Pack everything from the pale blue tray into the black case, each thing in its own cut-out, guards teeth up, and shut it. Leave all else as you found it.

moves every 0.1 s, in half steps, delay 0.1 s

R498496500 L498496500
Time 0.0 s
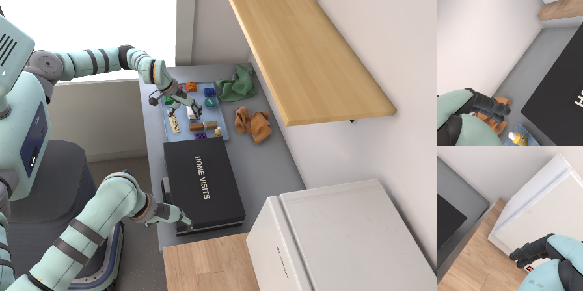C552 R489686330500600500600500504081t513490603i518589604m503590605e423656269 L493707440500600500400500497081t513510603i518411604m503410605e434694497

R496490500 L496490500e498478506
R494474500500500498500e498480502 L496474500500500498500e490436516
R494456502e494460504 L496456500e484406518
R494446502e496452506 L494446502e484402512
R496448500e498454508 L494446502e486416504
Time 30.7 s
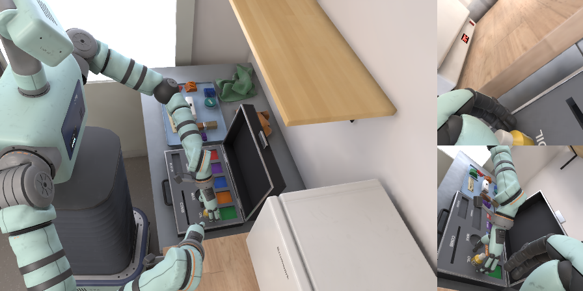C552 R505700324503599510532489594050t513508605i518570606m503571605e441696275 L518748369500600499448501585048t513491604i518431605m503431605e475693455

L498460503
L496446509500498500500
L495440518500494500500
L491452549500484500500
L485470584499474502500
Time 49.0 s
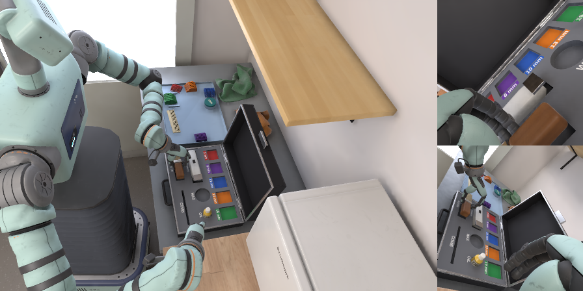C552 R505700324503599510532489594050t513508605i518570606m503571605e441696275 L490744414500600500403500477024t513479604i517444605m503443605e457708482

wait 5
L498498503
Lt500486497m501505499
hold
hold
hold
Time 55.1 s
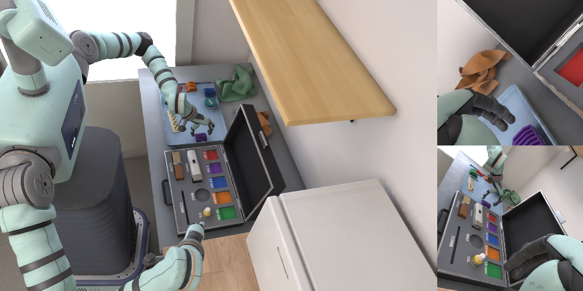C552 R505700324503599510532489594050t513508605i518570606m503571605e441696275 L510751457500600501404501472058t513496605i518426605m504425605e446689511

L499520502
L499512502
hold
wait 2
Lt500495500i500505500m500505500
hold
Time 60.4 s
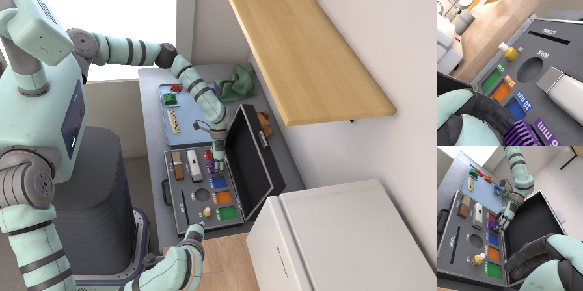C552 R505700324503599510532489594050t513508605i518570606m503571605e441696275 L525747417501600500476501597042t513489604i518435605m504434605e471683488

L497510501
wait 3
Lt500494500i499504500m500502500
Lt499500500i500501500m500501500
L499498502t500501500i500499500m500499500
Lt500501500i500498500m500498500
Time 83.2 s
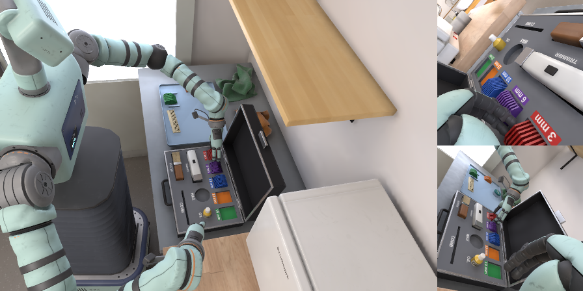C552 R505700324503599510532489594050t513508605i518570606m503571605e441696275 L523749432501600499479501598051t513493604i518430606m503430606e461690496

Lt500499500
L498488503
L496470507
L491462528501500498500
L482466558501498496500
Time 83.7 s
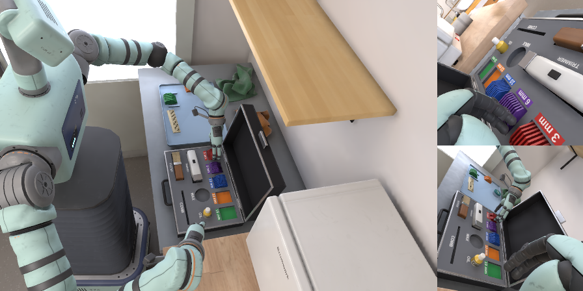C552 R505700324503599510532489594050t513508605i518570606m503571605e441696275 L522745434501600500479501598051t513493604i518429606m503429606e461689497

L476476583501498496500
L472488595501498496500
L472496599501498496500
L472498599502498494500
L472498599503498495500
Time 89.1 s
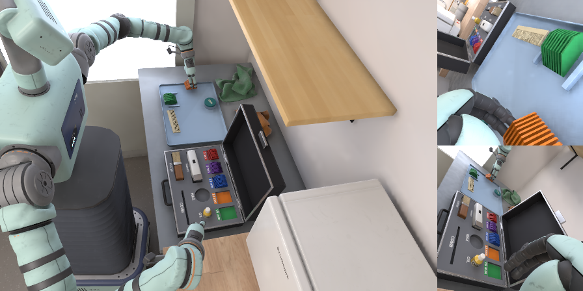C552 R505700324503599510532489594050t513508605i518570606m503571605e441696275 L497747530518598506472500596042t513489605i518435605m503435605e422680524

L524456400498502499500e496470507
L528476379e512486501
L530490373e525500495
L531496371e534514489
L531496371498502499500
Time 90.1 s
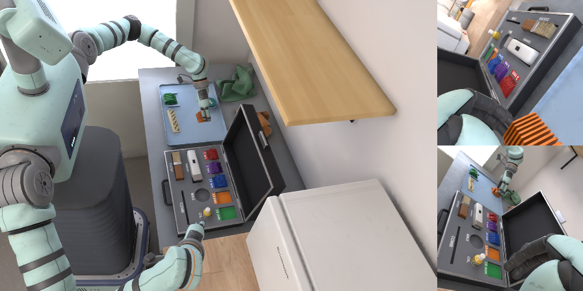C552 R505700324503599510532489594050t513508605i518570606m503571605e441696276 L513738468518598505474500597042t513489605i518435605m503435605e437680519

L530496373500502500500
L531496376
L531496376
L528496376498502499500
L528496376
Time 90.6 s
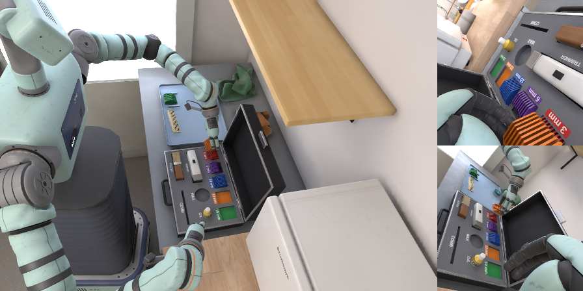C552 R505700324503599510532489594050t513508605i518570606m503571605e441696275 L523738430518598505475499597042t513489605i518435605m503435605e461688498

L531496376
L531498376t499488498
L528502384
L525506399499502497500
L518512423
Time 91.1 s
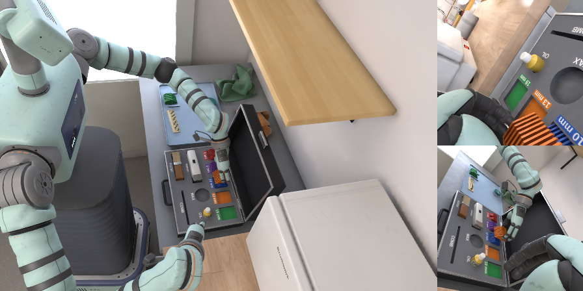C552 R505700324503599510532489594050t513508605i518570606m503571605e441696275 L531738398518598505476500597042t513489604i518435605m503435605e473690475

L509518455
L505520482
L499516497
L498510503500500500500
L498506503
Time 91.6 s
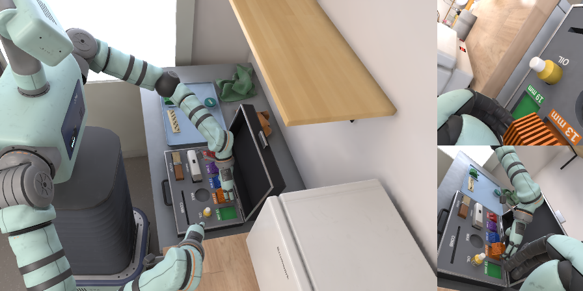C552 R505700324503599510532489594050t513508605i518570606m503571605e441696275 L534743386519598505477500597042t512489604i518435605m503435605e475692462

L499504502
hold
hold
hold
Lt501488499i500506500
hold
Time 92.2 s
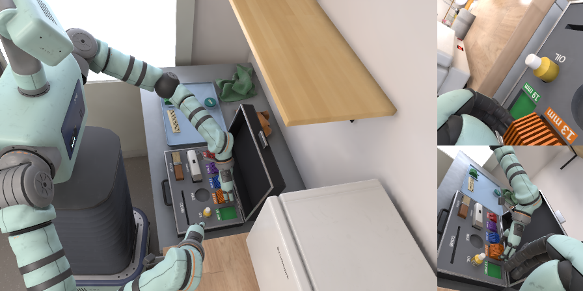C552 R505700324503599510532489594050t513508605i518570606m503571605e441696275 L534744386518598505477500597042t512489604i518435605m503435605e475692461

L497496505
hold
hold
hold
L496500502
L497504501497502501500
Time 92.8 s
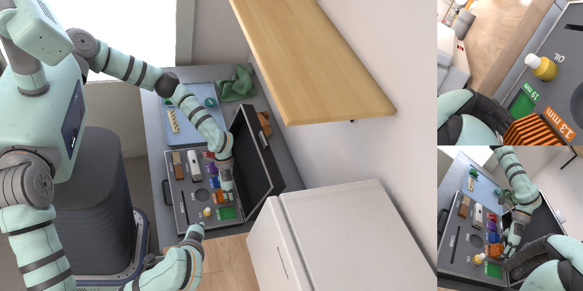C552 R505700324503599510532489594050t513508605i518570606m503571605e441696275 L534744387518598505477500597042t513489604i518435606m503435605e475692462

L497512501
L498516503500502500500
L498510503
hold
hold
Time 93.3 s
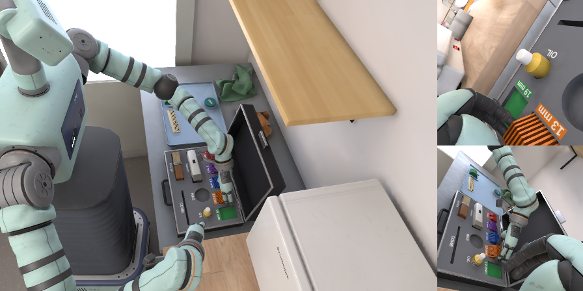C552 R505700324503599510532489594050t513508605i518570606m503571605e441696275 L534748387518598504478500598042t513489604i518435606m503435605e474694461

hold
Lt501494500i500503500m500503500
Lt500499500i500501500m500501500
Lt500501500i500499500m500499500
Lt500501500i500498500m500498500
Lt500502500i500497500m500497500
Lt500503500i500497500m500497500
Lt500503500i500496500m500496500
Lt500501500
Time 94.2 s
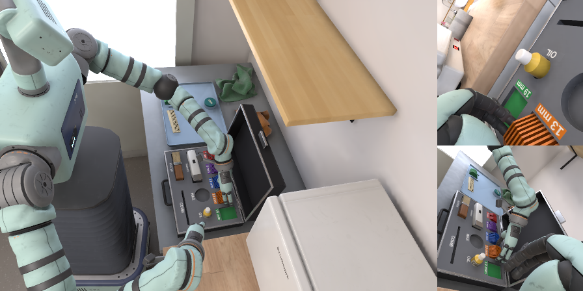C552 R505700324503599510532489594050t513508605i518570606m503571605e441696275 L534748386518598504478500598048t513492605i518432606m503432606e474694461

L497486505
L493468510
L483464532
L466472564500498500500
L455482588
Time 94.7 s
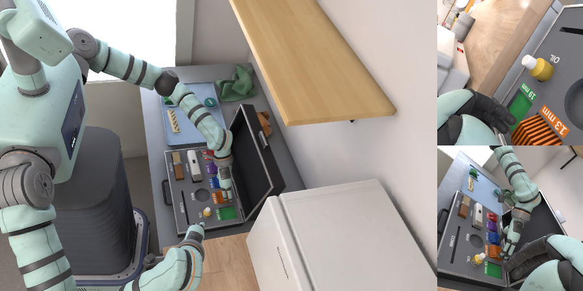C552 R505700323503599511532489594050t513508605i518570606m503571605e441696275 L532743391518598504478500598052t513493605i518429606m503429606e473692471

L448492598
L447496600500498500500
L449498601
L449500601
L447498600501498503500
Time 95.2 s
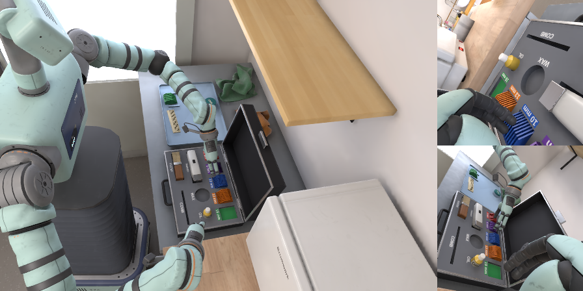C552 R505700324503599510532489594050t513508605i518570606m503571605e441696275 L518741418519598504476501597052t513493605i518429606m503429606e459691498

L447498600
L449500601
L450500599
L449498601500498500500
L449498601
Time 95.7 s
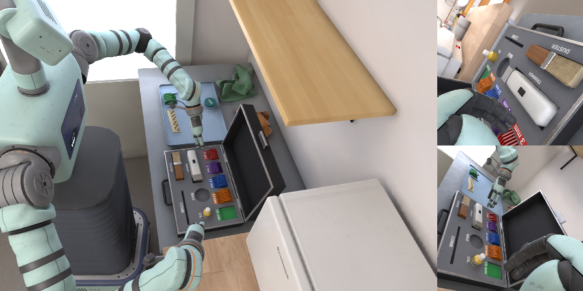C552 R505700324503599510532489594050t513508605i518570606m503571605e441696276 L504741446519598504475501597052t513493605i518429606m503429606e439682518

L448498598
L449498596
L450498599502498501500
L450498599
L449498596500498500500
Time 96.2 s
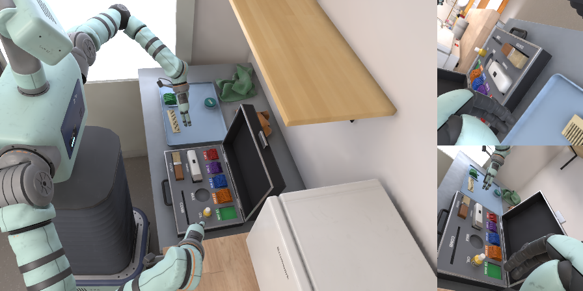C552 R505700324503599510532489594050t513508605i518570606m503571605e441696276 L492741471519598505474500597052t513493605i518429606m503429606e422671526

L449498596
L450500599
L451502595502498501500
L455508588
L463516569
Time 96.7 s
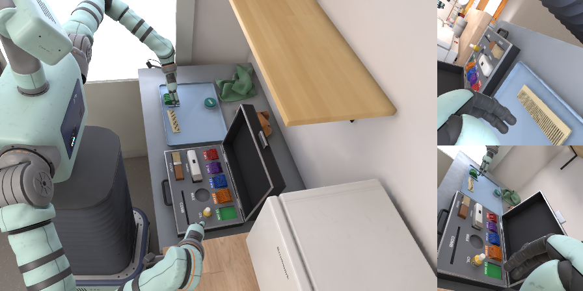C552 R505700324503599510532489594050t513508605i518570606m503571605e441696276 L478742498519598505472500596052t513493605i518429606m503429606e407657529

L475522544e477524502
L487518520e486530500
L494508506
L497498501
L498496499
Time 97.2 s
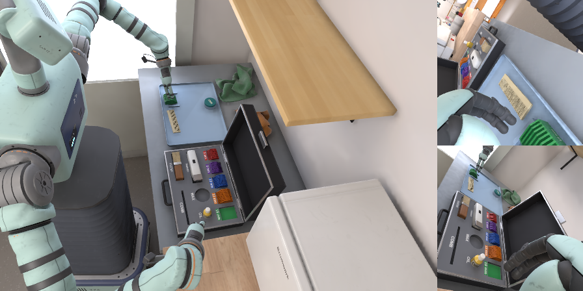C552 R505700324503599510532489594050t513508605i518570606m503571605e441696276 L472746509518598505472500596052t513493605i518429606m503429606e402660529

hold
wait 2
L499498497
hold
L498496496
hold
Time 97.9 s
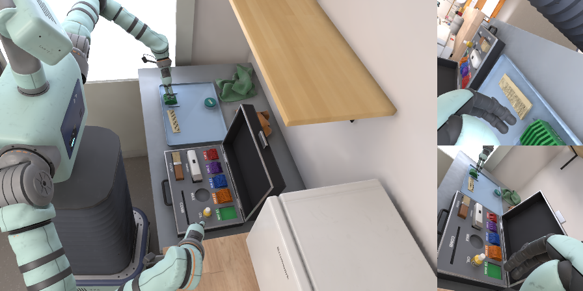C552 R505700324503599510532489594050t513508605i518570606m503571605e441696276 L473746509518598505472500596052t513493605i518429606m503429606e402660529

hold
L497512501t500503500i500497500m500496500
L497526501i500496500
L497528498t500503500
L498524499
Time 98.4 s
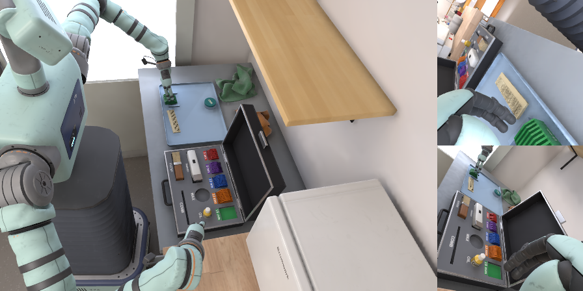C552 R505700324503599510532489594050t513508605i518570606m503571605e441696276 L472750508518598505472500596056t513495605i518427606m503426606e402664529

L498514499
hold
hold
hold
Lt500495500i500503500m500505500
hold
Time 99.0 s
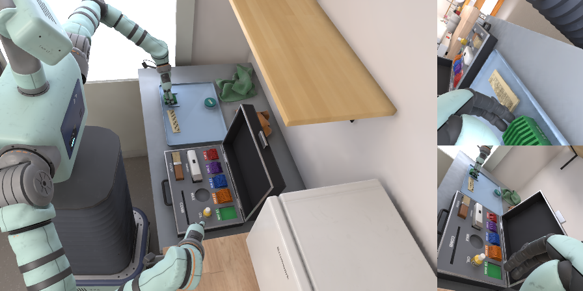C552 R505700324503599510532489594050t513508605i518570606m503571605e441696276 L472753508518598505472500596058t513496605i518425606m503425606e402667529

Lm500505500
Lt500496500i500503500m500505500
Lt500496500m500505500
Lt500496500i500503500m500505500
Lt500496500i500503500m500506500
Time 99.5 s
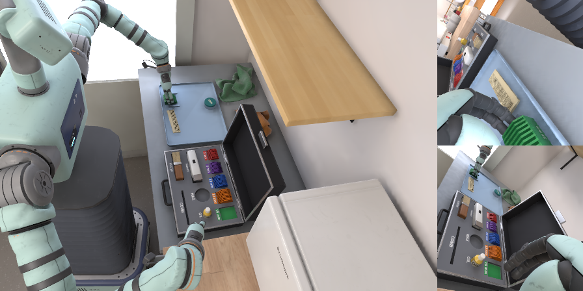C552 R505700324503599510532489594050t513508605i518570606m503571605e441696276 L472753508518598505472500596046t513490605i518429606m503433606e402667529

Lt500501500i500503500m500500499
Li500504500
Li500505500
Li500506500
Lt500499500i500502500
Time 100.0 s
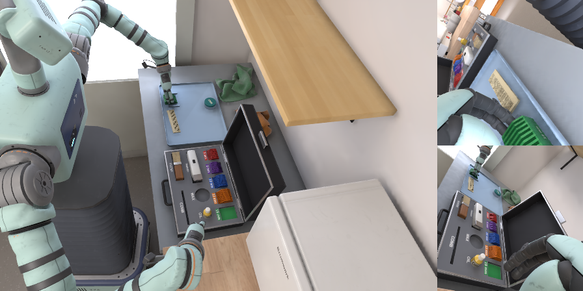C552 R505700324503599510532489594050t513508605i518570606m503571605e441696276 L472753508518598505472500596045t513491605i518434606m503433605e402667529

Lt500494499i500503499m500501500
Lt500489499i500505499m500503500
Lt501487499i500507499
Lt501489499
L498486499t501488499i499509499m500504500
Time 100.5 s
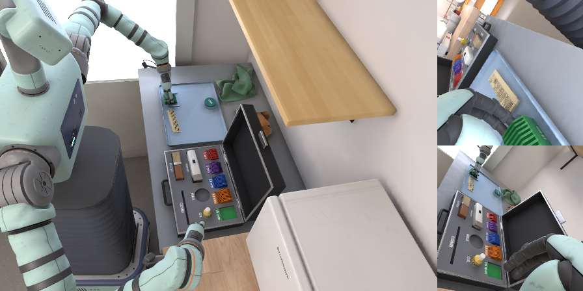C552 R505700324503599510532489594050t513508605i518570606m503571605e441696276 L472753508518598505472500596042t513489604i518435606m503434605e402667529

L498468499
L505448486m500504499
L514430466
L526436436
L541460404500502500500
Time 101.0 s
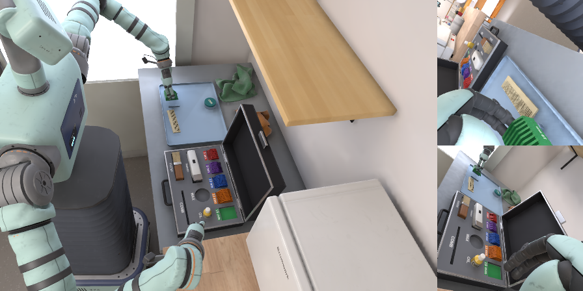C552 R505700324503599510532489594050t513508605i518570606m503571605e441696276 L474743505518598506472500596042t513489605i518435606m503435605e403658529

L550478387498502499500
L553490382
L552496381498502499500
L552496381
L552496381
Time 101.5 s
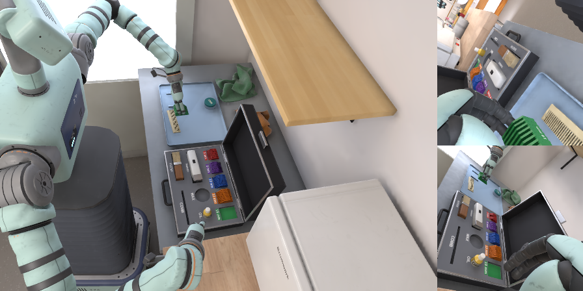C552 R505700324503599510532489594050t513508605i518570606m503571605e441696276 L489738472518598505474500596042t513489605i517435606m503435605e421671527

L551496378
L552496381
L551496382498502499500
L551498382
L552498381
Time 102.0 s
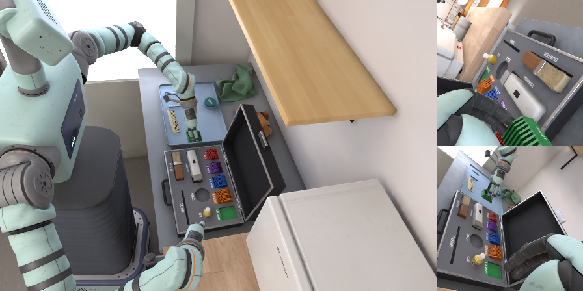C552 R505700324503599510532489594050t513508605i518570606m503571605e441696275 L504738438519598505475500597042t513489605i517435606m503435605e447687511

L551496382500500500500
L551496382
L551498382
L551498382498502499500
L552498383
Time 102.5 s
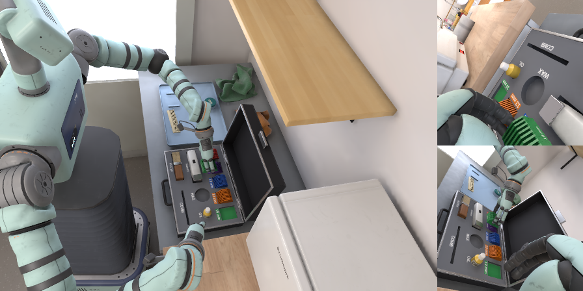C552 R505700324503599510532489594050t513508605i518570606m503571605e441696275 L520737405518598505475499597042t513489605i517435606m503435605e468692483

L551500385
L547502392
L543506401
L532512425498500499500
L519518457
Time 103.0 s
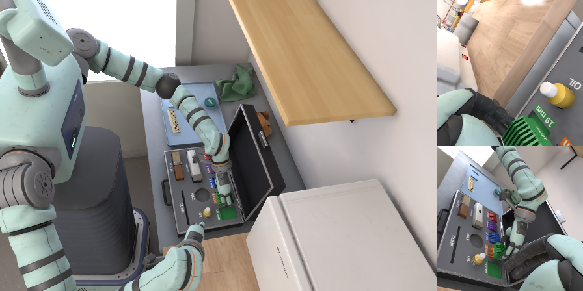C552 R505700324503599510532489594050t513508605i518570606m503571605e441696275 L533739374518598505476499597042t513489605i517435606m503435605e477690451

L510520482
L502516497
L498510503
L498506503
L498504503
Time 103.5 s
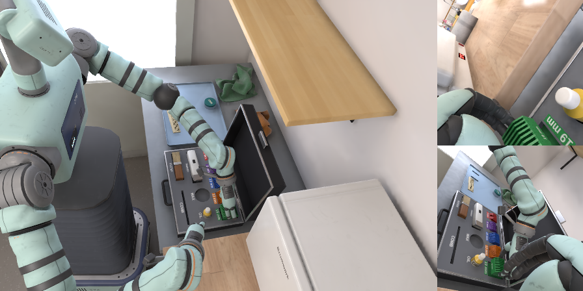C552 R505700324503599510532489594050t513508605i518570606m503571605e441696275 L536743370519598505476500597042t513489605i517435606m503435605e476691446

hold
hold
hold
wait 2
L495496504
hold
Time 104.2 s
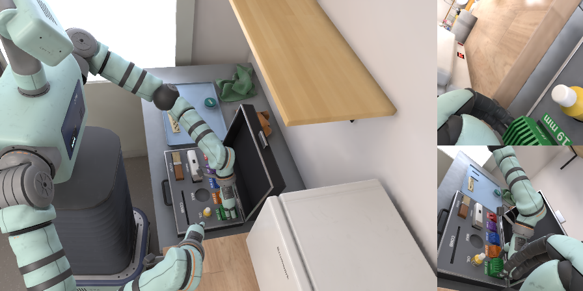C552 R505700324503599510532489594050t513508605i518570606m503571605e441696275 L536744370519598504476500597042t513489605i517435606m503435605e476691446

L498496503
hold
hold
L497500501501502498500
L496506499
L496512502501502498500
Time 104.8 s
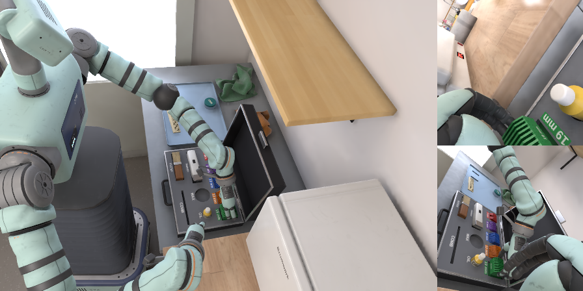C552 R505700324503599510532489594050t513508605i518570606m503571605e441696275 L535745370520598505477500597042t513489605i517435606m503435605e476691446

L496516502
L496510502
hold
hold
hold
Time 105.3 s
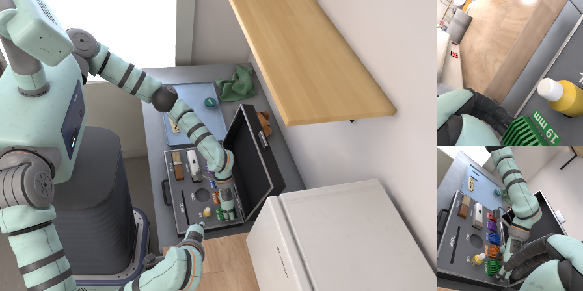C552 R505700324503599510532489594050t513508605i518570606m503571605e441696275 L535748370520598505478499597042t513489605i517435606m503435605e475692445

Lt501494500i500504500m500502500
Lt499500500i500501500m500501500
Lt500501500i500499500m500499500
Lt500501500i500498500m500498500
Lt500502500i500497500m500497500
Lt500503500i500497500m500497500
Lt500503500i500496500m500497500
Lt500501500m500497500
L498488503
L497470508500498500500t500499500
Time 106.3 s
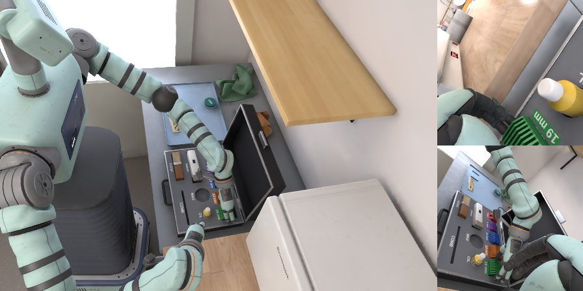C552 R505700324503599510532489594050t513508605i518570606m503571605e441696275 L535747370520598505477499597051t512494605i518429606m503430605e475692445

L489464531499496502500
L477472569499494504500
L469484600498494506500
L462492617498492506500
L460496623498492506500
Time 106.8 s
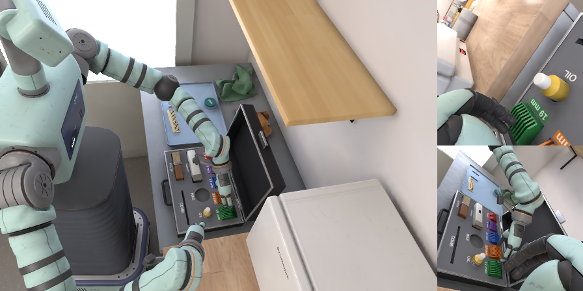C552 R505700324503599511532489594050t513508605i518570606m503571605e441696275 L531741384518598505474500596051t512493605i518429606m503429605e474693462

L460498623498492506500
L463500622498492506500
L467500625498494506500
L473498626497494508500
L477498627497492508500
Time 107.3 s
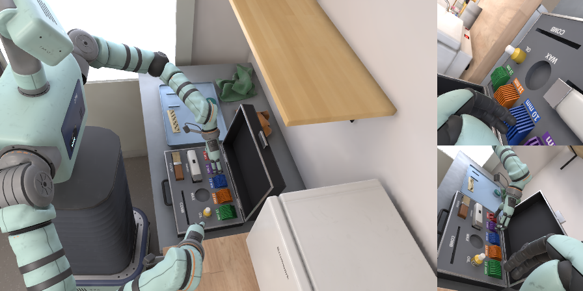C552 R505700324503599510532489594050t513508605i518570606m503571605e441696275 L520741421512599504466500594051t512493605i518429606m503429605e458692498

L481498627498492506500
L486498628498492506500
L490500629498492506500
L494498626499492504500
L500498625499492504500
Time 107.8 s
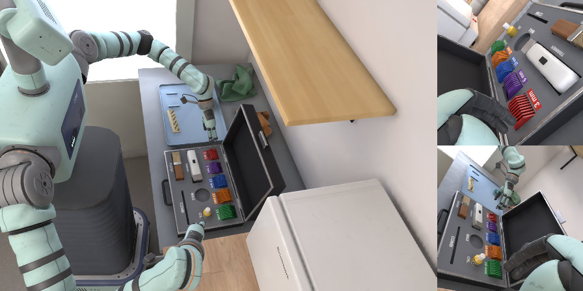C552 R505700324503599510532489594050t513508605i518570606m503571605e441696275 L517741456507600502459501591051t512493605i518429606m503429605e443685514

L503498628498494506500
L506498627498492506500
L507498625499492504500
L505502617499492504500
L505508603499492504500
